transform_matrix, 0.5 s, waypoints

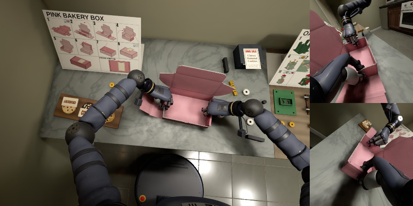R 459 -104 42, 3 3 -100, 12 99 3, 5, tips 17 38 122, 22 58 124, 6 58 123, -10 43 54, -22 42 51. L 472 119 48, -30 -15 -94, -4 99 -15, 0, tips 15 -39 124, 24 -52 125, 7 -52 125, -10 -43 56, -22 -42 51. Base. Camera 244 155 947, 26 1 -97, 10 -100 1
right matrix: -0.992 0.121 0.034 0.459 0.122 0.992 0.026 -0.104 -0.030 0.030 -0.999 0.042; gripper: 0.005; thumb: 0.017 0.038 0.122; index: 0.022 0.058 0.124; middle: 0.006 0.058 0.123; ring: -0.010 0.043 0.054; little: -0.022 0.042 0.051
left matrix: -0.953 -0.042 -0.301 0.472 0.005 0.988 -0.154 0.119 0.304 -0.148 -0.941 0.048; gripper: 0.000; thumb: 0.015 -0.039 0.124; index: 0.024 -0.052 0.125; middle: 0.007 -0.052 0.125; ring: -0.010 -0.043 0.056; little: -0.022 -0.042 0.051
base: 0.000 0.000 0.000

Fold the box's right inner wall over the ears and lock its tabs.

right matrix: -0.993 0.120 -0.005 0.457 0.120 0.992 -0.044 -0.106 0.000 -0.045 -0.999 0.018; gripper: 0.000; thumb: 0.017 0.041 0.122; index: 0.023 0.056 0.123; middle: 0.005 0.056 0.122
left matrix: -0.944 -0.042 -0.329 0.471 0.006 0.990 -0.143 0.120 0.331 -0.137 -0.934 0.039; thumb: 0.016 -0.055 0.118; index: 0.021 -0.044 0.122; middle: 0.005 -0.042 0.119
